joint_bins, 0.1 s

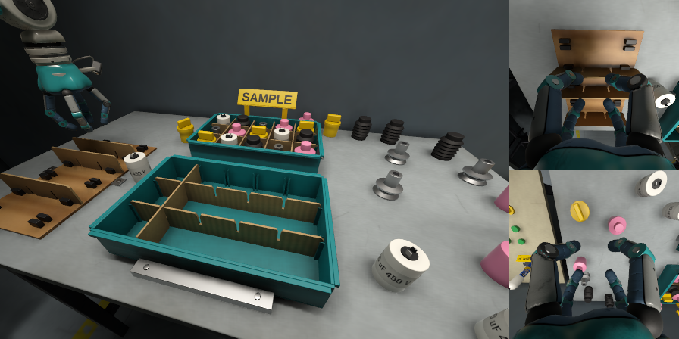R joints 55 80 -50 118 92 -91 2, 389 -358 198, -1 0 -100, 67 74 0, 56, tips 0 -34 123, 34 0 123, 0 35 123, -34 0 124. L joints 58 77 -70 78 -87 74 -30, 476 518 104, 0 0 -100, 73 -68 0, 46, tips 0 30 123, 30 0 123, 0 -30 123, -30 0 123. Torso joints 526. Base. Head 14 37. Camera 160 22 284, 78 20 -60, 25 -97 0

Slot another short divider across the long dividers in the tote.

128 128 128 128 128 128 128 113 128 128 128 128 128 128 128 128 128 128 128 128 126 127 128 129 127 125 129 90 128 126 128 126 128 128 128 130 128 130 128 128 128 128 128 128 128 128
